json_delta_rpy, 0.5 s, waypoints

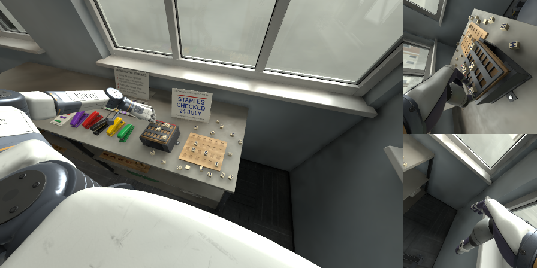R 346 -471 304, 0 0 -100, 100 0 0, 96, tips 15 -12 123, 21 106 124, 4 106 125, -13 107 122, -28 104 102. L 495 484 103, 41 3 -91, -7 100 0, 4, tips 15 -33 125, 15 -60 126, 7 -44 67, -10 -41 59, -21 -40 54. Base. Head 22 53. Camera 119 28 673, 56 23 -80, 38 -93 0

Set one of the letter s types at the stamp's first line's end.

{"right": {"position": {"x": 0.1, "y": 0.1, "z": 0.0}}, "left": {"position": {"x": -0.1, "y": 0.1, "z": 0.2}, "grip": 0.12, "thumb": {"thumb_x": -0.2, "thumb_y": 6.1, "thumb_z": -0.5}, "index": {"index_x": -1.2, "index_y": -5.9, "index_z": -0.5}, "middle": {"middle_x": -0.1, "middle_y": 0.1, "middle_z": -0.2}, "ring": {"ring_x": -0.1, "ring_y": -0.2, "ring_z": -0.1}, "little": {"little_x": 0.3, "little_y": 0.0, "little_z": -0.1}}, "base": {"forward": 0.0, "left": -0.1, "turn_left": 0.0}}
